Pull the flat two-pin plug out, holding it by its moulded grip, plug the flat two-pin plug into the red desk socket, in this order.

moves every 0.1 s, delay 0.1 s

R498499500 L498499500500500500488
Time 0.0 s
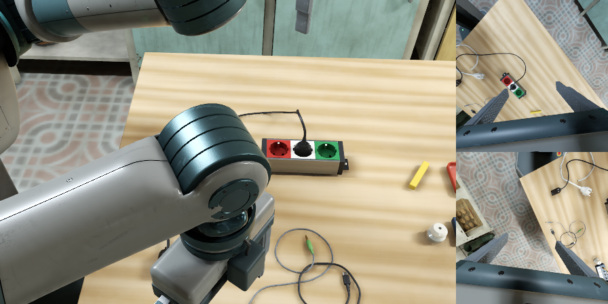C548 R494641311500600500559500581128e415587284 L539634452500600500559500581128e487580387

L499503494500498500500
L500509484500494500469
L501518472500489500500
L501525462500485500480
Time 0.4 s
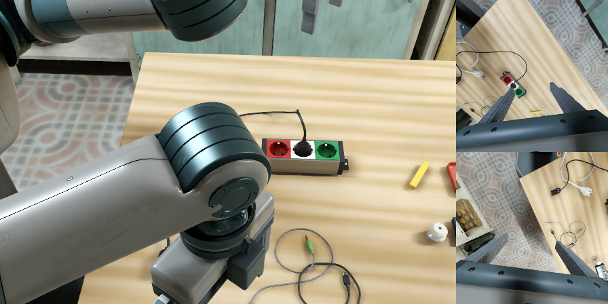C548 R494641311499600500559500581128e415587284 L540637447500600500554500584095e486583383

L501531457500483499500
L501533456500482499480
L502536458500482500500
L502537460500482500489
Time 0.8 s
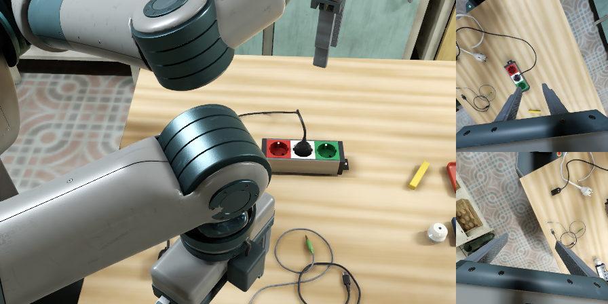C548 R494641311499600500559500581128e415587284 L541649432500600500535500594055e482594373

L501539464500482500500
L501538469499483499500e490529482
L500535476499486500500e491523486
L500530484499489500500
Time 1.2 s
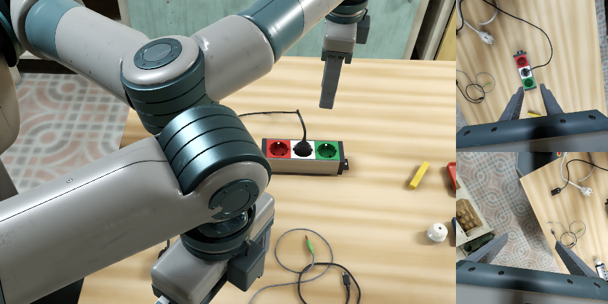C548 R494641311499600500559500581128e415587284 L542662421500600500515500599044e478604366

L499524490500491500500
L500518495500493499500
L499512498
L499507499500498500500
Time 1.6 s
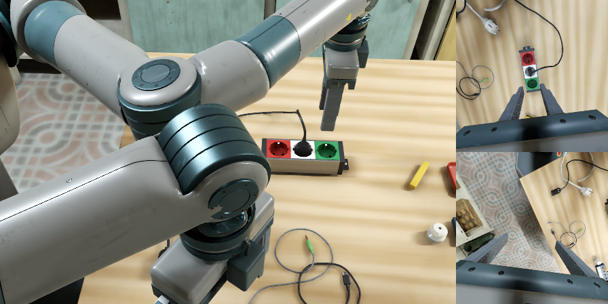C548 R494641311500600500559500581128e415587284 L542670418500600500506500600044e477609364

hold
L499500500
hold
hold
hold
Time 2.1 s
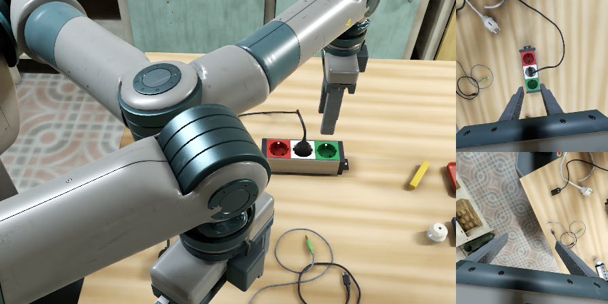C548 R494641311500600500559500581128e415587284 L542671418500600500505500600044e477610364

hold
hold
L498498501
hold
hold
L498498500
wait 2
L498501500
L495511500
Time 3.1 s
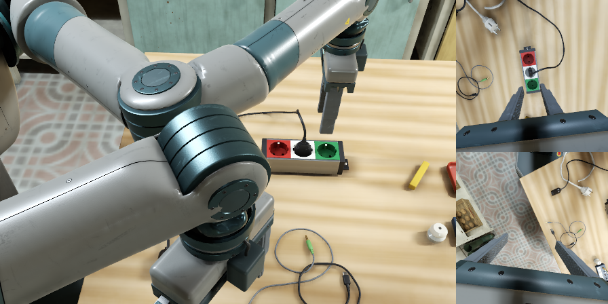C548 R494641311500600500559500581128e415587284 L542671418500600500505500600044e477609364

L490524500500500500496
L485536501
L483540502500500500490
L483536502
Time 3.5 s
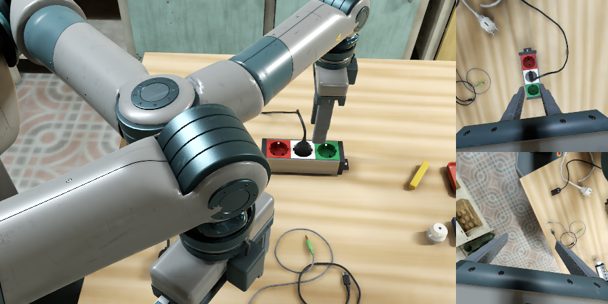C548 R494641311500600500559500581128e415587284 L538681418500600500505500600030e475616361

L485528501
L488518501
L492510501
hold
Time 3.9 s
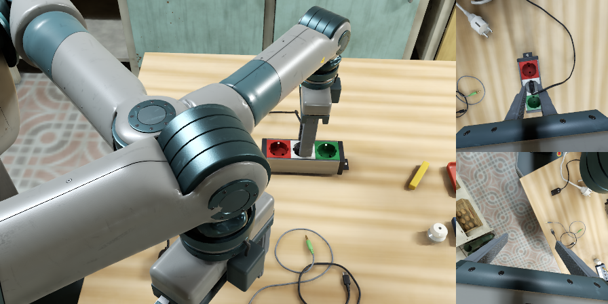C548 R494641311500600500559500581128e415587284 L534690418500600500505500600030e473621359

hold
hold
L499499500500500499470
hold
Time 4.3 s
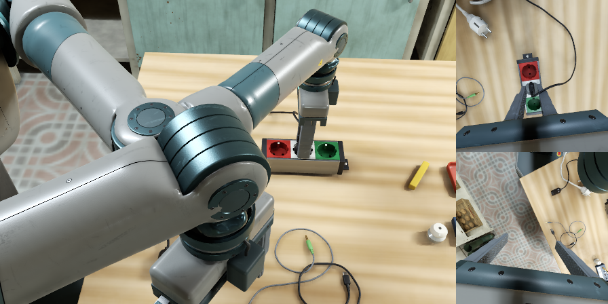C548 R494641311500600500559500581128e415587284 L533690418500600500505500600025e473621359

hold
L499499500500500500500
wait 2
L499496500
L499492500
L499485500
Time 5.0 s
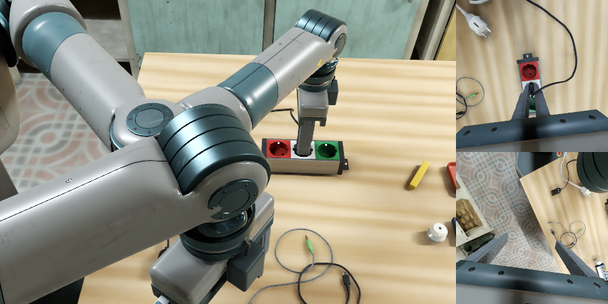C548 R494641311500600500559500581128e415587284 L533690418500600500505500600013e472621359

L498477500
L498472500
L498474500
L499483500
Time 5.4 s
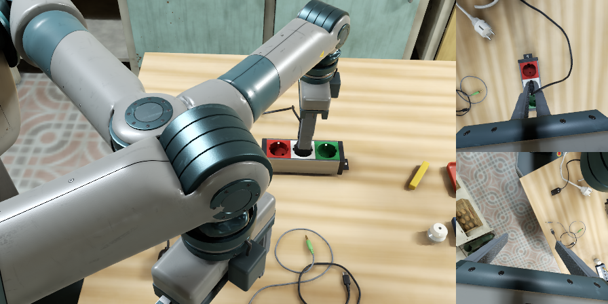C548 R494641311500600500559500581128e415587284 L533683418500600500505500600014e472617359

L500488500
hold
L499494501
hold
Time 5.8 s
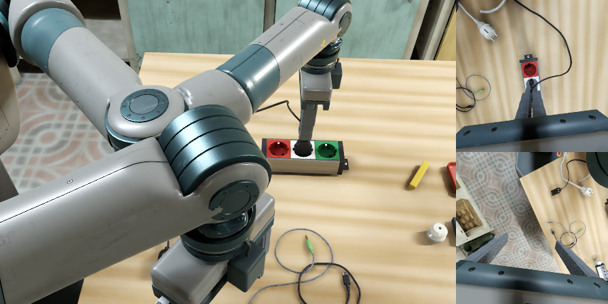C548 R495642311499600500559500581128e415587284 L533680418500600500505500600004e472615359

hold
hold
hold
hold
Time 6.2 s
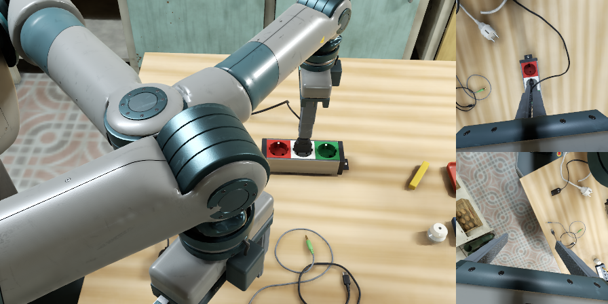C548 R494641311500600500559500581128e415587284 L533679418500600500505500600004e472615359

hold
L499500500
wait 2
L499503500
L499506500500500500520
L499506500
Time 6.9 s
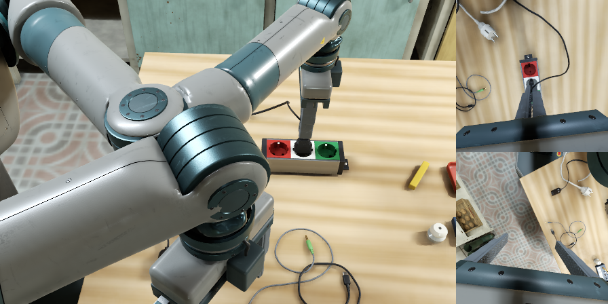C548 R494641311500600500559500581128e415587284 L533680418500600500505500600005e472616359

hold
hold
L499500500500500500504
L499506500
